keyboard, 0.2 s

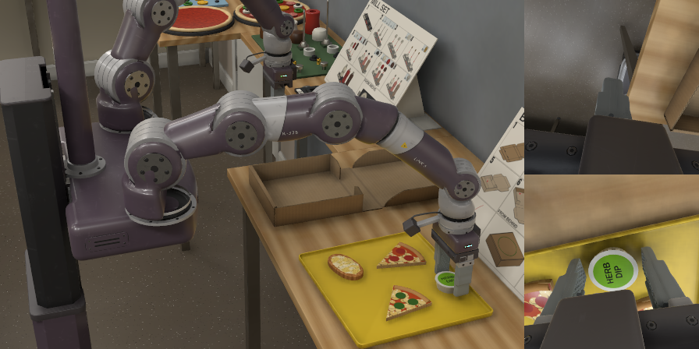R 364 933 1250, 4 100 1, 29 -1 -96, 66. L 33 833 1842, 0 100 0, 29 0 -96, 0. Base. Camera 1896, 0 49 87, 100 1 0

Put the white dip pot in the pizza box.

R> f1
